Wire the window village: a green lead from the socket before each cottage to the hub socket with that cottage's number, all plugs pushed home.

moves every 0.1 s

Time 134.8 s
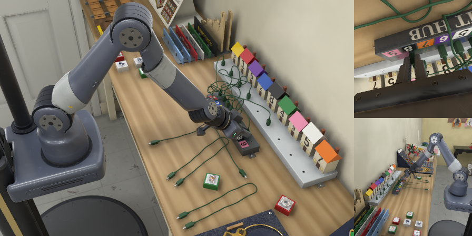C545 R558743475567570526464500593011e473631459

R499500500500501500510
R499499500500500500508
hold
hold
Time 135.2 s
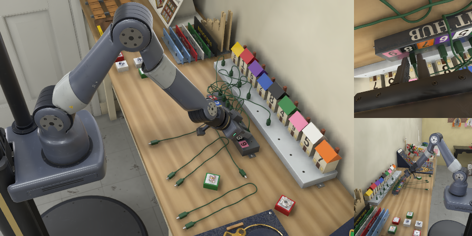C545 R558743475567569526464500593019e473631459

R498497500
R493486498498499500500
R488476496496498501500
R487475495493496501500
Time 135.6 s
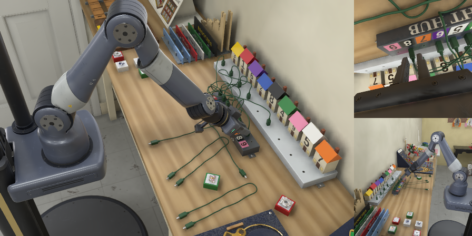C545 R556738475567570525463503593019e468627459

R490479496489494501500
R493482497488493502500
R495484498488493502500
R496486497488493502500
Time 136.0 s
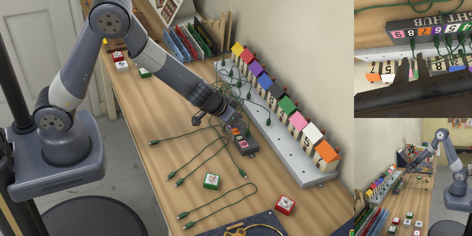C545 R553729473563575519454517587019e460621460

R496486497487492502500
R495484496486490502500
R494485495485490503500
R495485493484490503500
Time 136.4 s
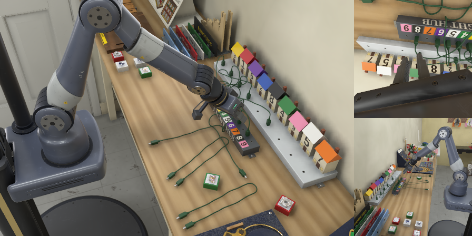C545 R551722472559580512441532575019e455618461

R495488492485489503500
R494489490485489504503
R494491489485489504500
R494493488486489504500
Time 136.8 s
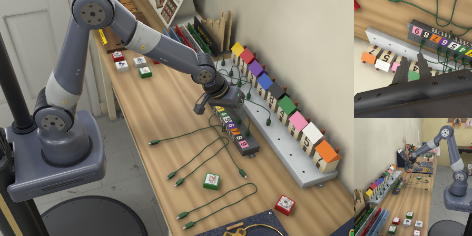C545 R549718468553585503429543555022e451616461

R494495486486488505500
R494496484487489505500
R494499484487489505500
R494501484487488506500
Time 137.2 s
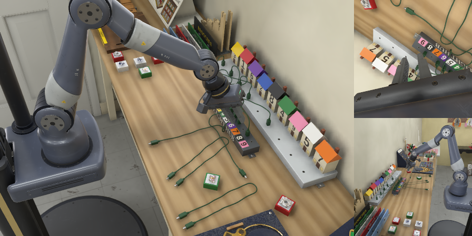C545 R547716462547588494418546532022e450615461

R495503485487488506500
R496505486487488506500
R497507488488488507500
R498509490488488507500
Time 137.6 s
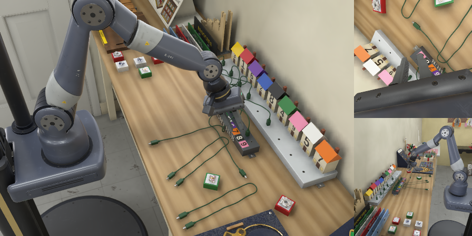C545 R545719456540590486409542507022e452617460

R498511491488488507500
R499512492488488507500
R499512493488488508500
R500514494489488508500
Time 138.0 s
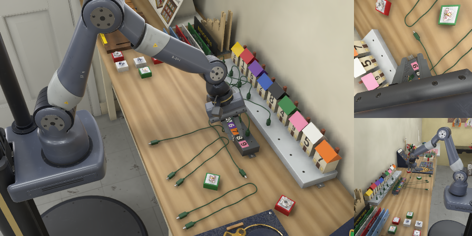C545 R545724453534591476406531483022e457619462

R500515495489488508500
R501516496489488509500
R501517497490488510500
R501517497491489509500
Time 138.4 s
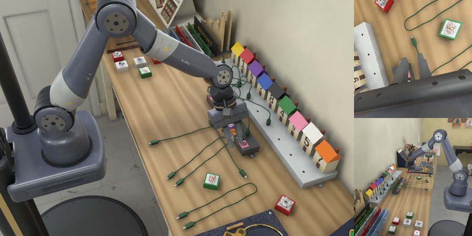C545 R545731451527591467408513463022e464624464

R501515497491490508500
R500511498493492507500
R500507499496495504500
hold
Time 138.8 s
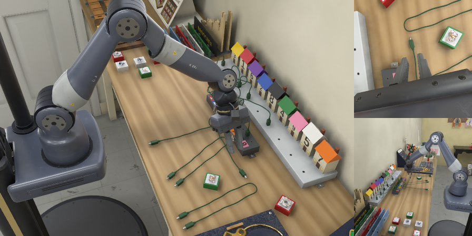C545 R546736450522589461413500451022e469628465

hold
R500500499500500500500
R502504495497500498500
R504508491493501496500
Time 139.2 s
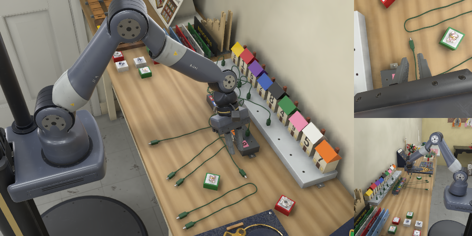C545 R546737449523588459413500451022e470629466

R506513487489502494500
R508516485487502493500
R508517486488501493500
R507515489490501494500
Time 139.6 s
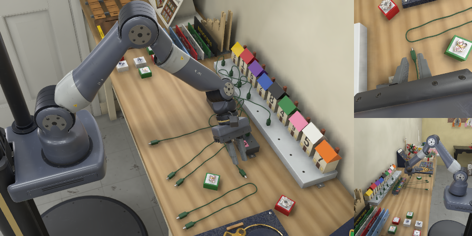C545 R550744444529578444412500453022e477635468

R505513492493501496500
R503512494496500497500
R501512495
R500511496499500500500
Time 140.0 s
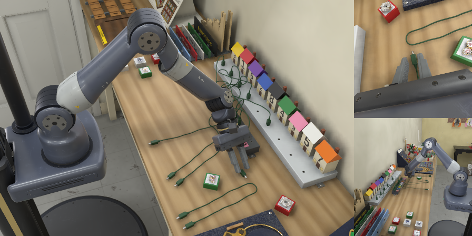C545 R551750441533572439412500453022e481640469

R500507498
hold
hold
R499502500
R499503500
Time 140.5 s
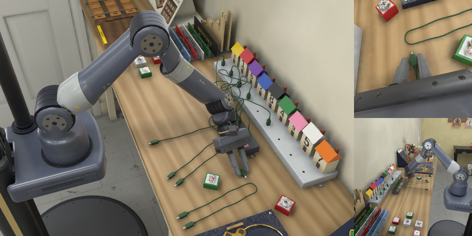C545 R551752440532572438412499453022e482642469

hold
hold
R499503500501500500478
hold
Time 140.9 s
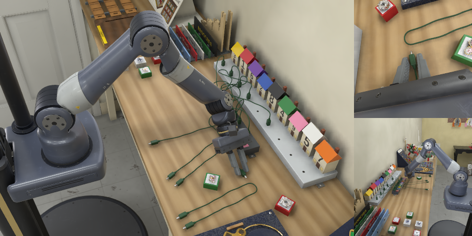C545 R551752440532572438412499453015e482642469

hold
hold
hold
R501503500
R501495500502500499500
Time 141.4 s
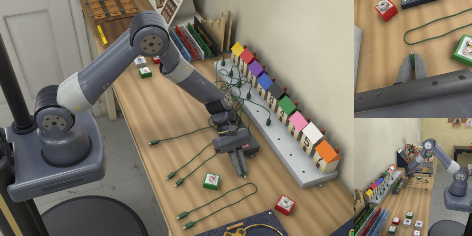C545 R551752440532572438412499453011e482642469

R501481501502501498500
R501467504504503496500
R501463509509506492500
R502466511512508489500
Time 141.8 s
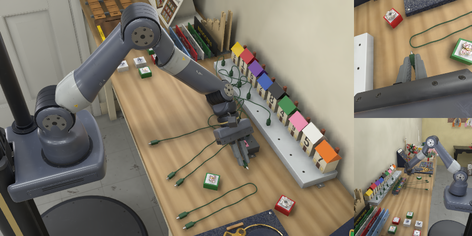C545 R552741443534574442410509458011e476634468

R503471512513509489500
R503477512513509489500
R504478512513508489500
R503479513513509490500
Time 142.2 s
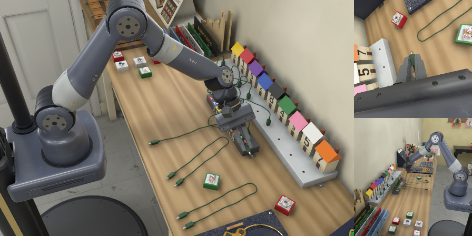C545 R554730448540578452408531474011e468627467

R503481514513509490500
R504483515513509490500
R504485515514509491500
R505487517514509492500
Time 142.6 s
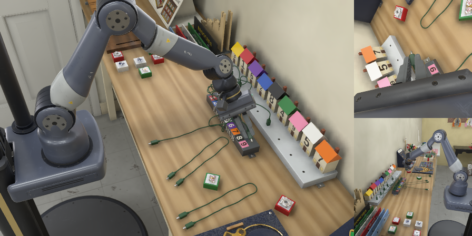C545 R556722455545581462412547495011e463623466

R505489518514509492500
R505492520514509492500
R506494521515509492500
R506496522515510492500
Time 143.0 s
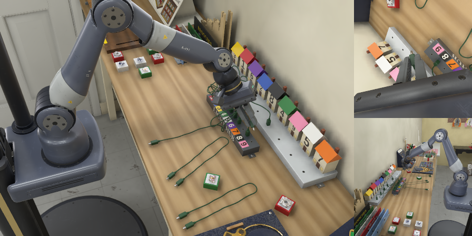C545 R558719463550582473419555518011e460622467

R506497523515510493500
R506499524515509494500
R507500524515509494500
R507500525516509494500
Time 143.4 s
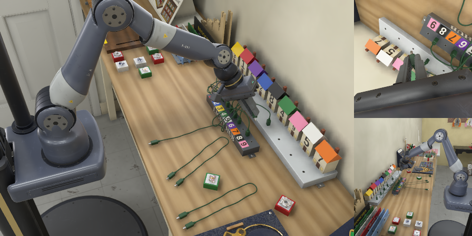C545 R561718474555582483429556542011e461622469

R506499525516509494500
R506499524516509495500
R507500524516509495500
R507500524516509496500
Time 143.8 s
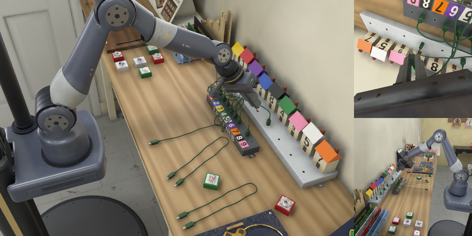C545 R564718485559580495441548565011e462623471

R506500525516509496500
R506500524516509496500
R506501523516509497500
R507502522517509497500
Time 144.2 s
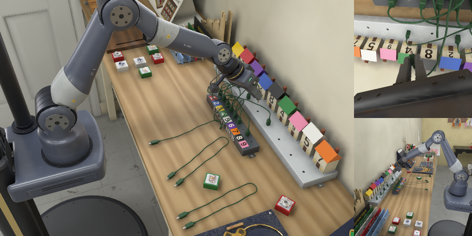C545 R567719495563577505453533582011e463625473

R507504521517509497500
R506506518517508498500
R505510515517508498500
R504511510515507498500
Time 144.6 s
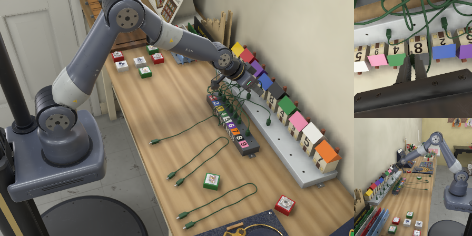C545 R570722504567573515466512593011e467627475

R502513506513505499500
R501509502508503500500
R501504499
R500500499
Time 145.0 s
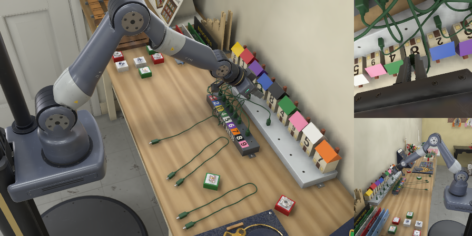C545 R571726505568570520471500596011e469630475

hold
hold
R495503510501499499500
R493509518501497499500
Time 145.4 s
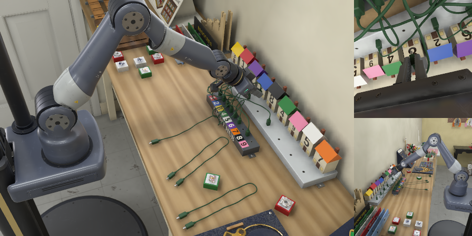C545 R570727508569569522470500595011e469630476

R495519514
R498527505
R499528499
R499523496
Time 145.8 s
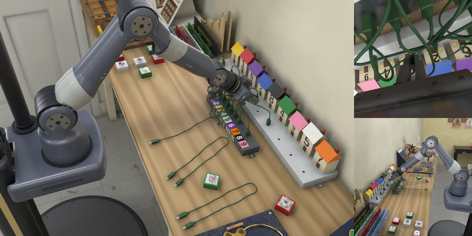C545 R570738510568569523469500595011e474635479

R502512489500502500500
R504503482500503500500
R503500486
R501500495500501500500
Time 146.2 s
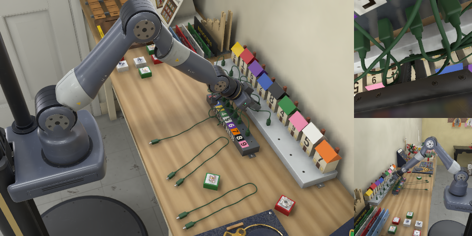C545 R571740505569569521471500596011e476636477

R500505498
R499510499500500501500
R499514499499500502500
R499517500
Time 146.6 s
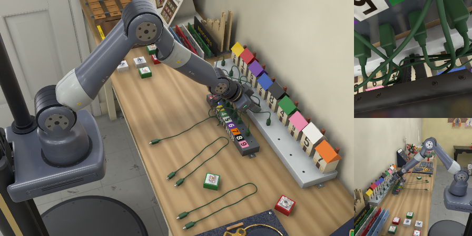C545 R571743505569570520471500596011e477638478

R499515500
hold
hold
R499506500500500502500
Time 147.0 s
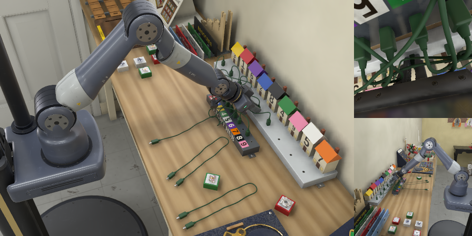C545 R571743505569569521471500596011e478639478

R499500500500500501510
R499499500500500500508
hold
R499498499
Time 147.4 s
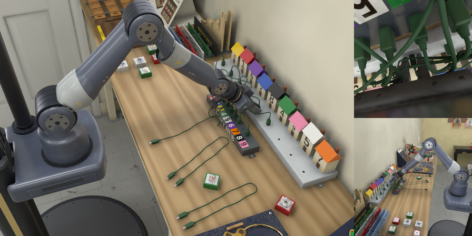C545 R571743505569569521471500596018e477638478

R498496499
R493486497
R487474496499500502500
R484460495498500505500
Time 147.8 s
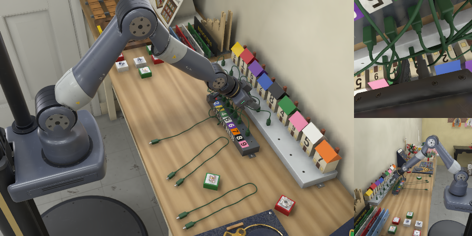C545 R568735504567571520471501596018e473634477

R483453493496499509500
R482456484494499512500
R479464473493499515503
R476477461492498515500
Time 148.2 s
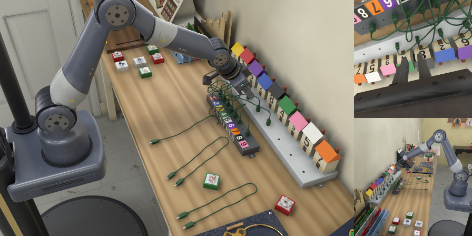C545 R560718496553584514469504595022e461623471

R475489454493498515500
R475497450494499514500
R475499449494499514500
R475500449494498514500
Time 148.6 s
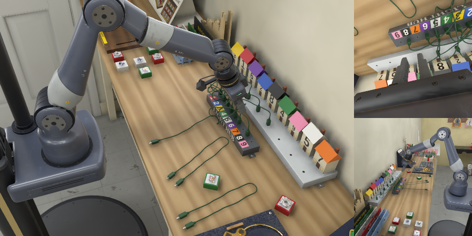C545 R549716474534594507466506594022e457619464

R475500450494498513500
R475500450494499513500
R475500449494499514500
R476500450494498514500
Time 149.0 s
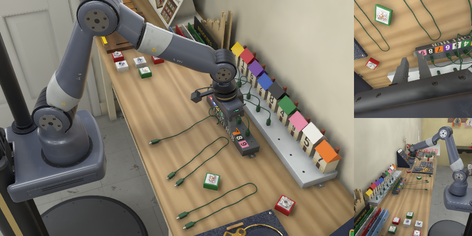C545 R539716453515599499462506592022e455618457

R475500449494498514500
R475500450494498513500
R475500450494498514500
R475500450494499514500
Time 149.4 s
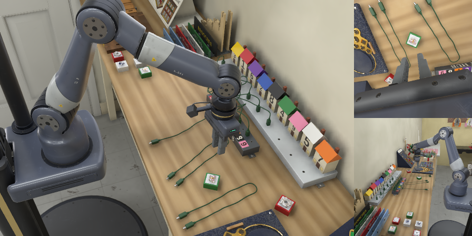C545 R528716432495599491458506590022e457619451

R476501450494499514500
R475508452494498515500
R477516456494498516500
R480530466494498516500
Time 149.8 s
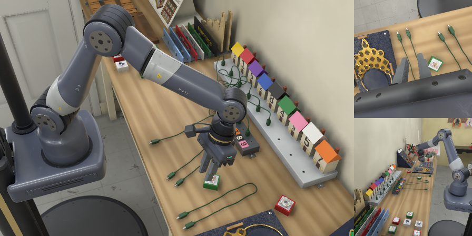C545 R518721411473595483454503589022e462623444

R485539478495498515500
R490538489496498512500
R494529495497499508500
R497516499498500504500
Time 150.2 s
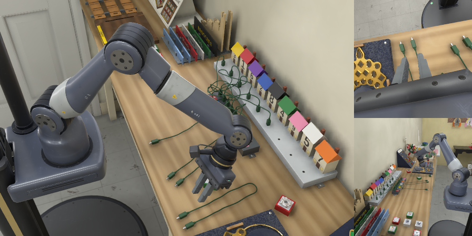C545 R514736407458588477452500588022e473633440

hold
R499500500
hold
R498500500
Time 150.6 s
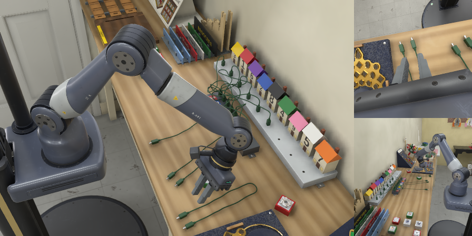C545 R514736407458588477452500588022e474634440

R495504498498499503500
R491508496496499507500
R486513495494499511500
R484516493492498513500
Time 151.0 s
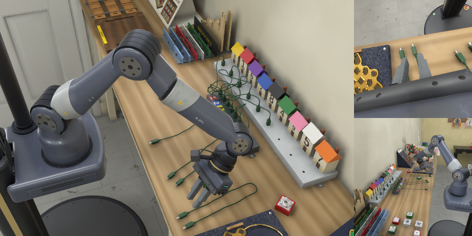C545 R510741405448580470451500587022e477637440

R484517494493498512500
R487516495495499509500
R490514496497500506500
R494513497498500504500
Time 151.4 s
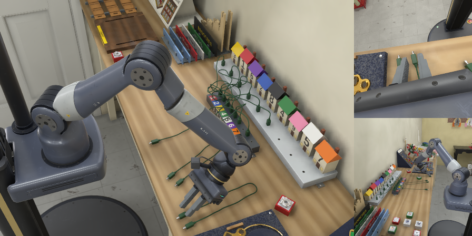C545 R505748403439571465450500586022e483645439

R495512498
R496511499499500501500
R498507500
R499502500
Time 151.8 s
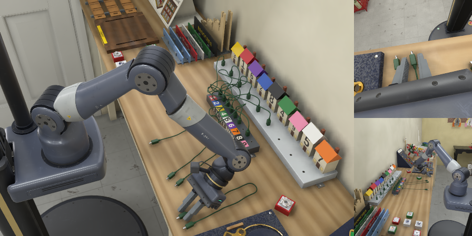C545 R504751402438569464449500586021e485648439

hold
hold
R500501500500500499478
hold
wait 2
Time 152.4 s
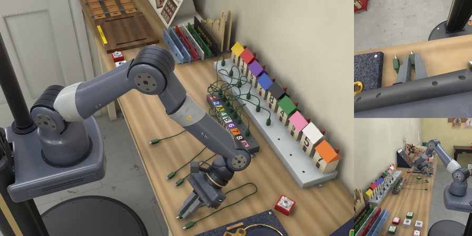C545 R504751403438569464450500586011e485648439

hold
hold
R500493500
R501480500
R507469505502500495500
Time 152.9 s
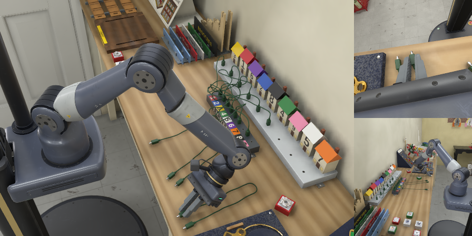C545 R504748402438570464449500586011e484645439

R517466513504500489500
R524470518505501485500
R528475519505502484500
R529479520506502483500
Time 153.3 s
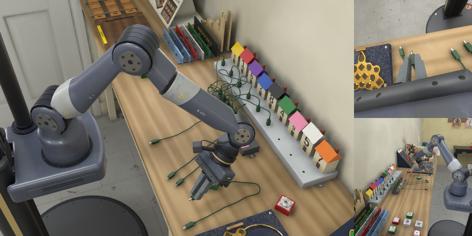C545 R514735409453583469451505587011e476635443

R528481520506501483500
R528481520506501482500
R528481520507502482500
R528482521507502483500
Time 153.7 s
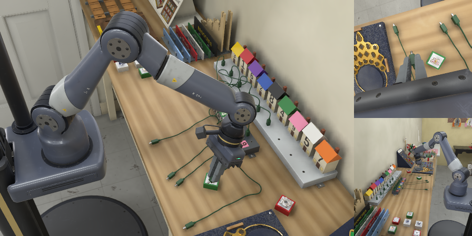C545 R527727418476595479455508589011e469628446

R527484523507502483500
R526486525507502483500
R524487526507502483500
R523489528507502483500
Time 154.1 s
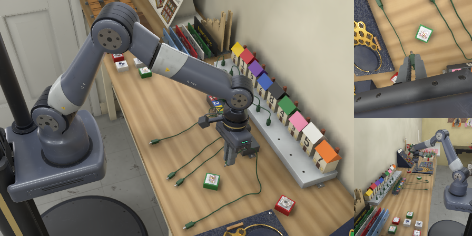C545 R538721429500599489460510591011e464624449

R522491530507502483500
R521494531508501483500
R519496533508501483500
R518497535508502483500
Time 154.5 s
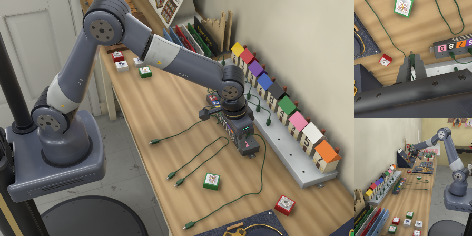C545 R548718442524597500465509593011e459621452

R517499537508502483500
R517500537509501483500
R516502535509501484500
R515506533509501484500
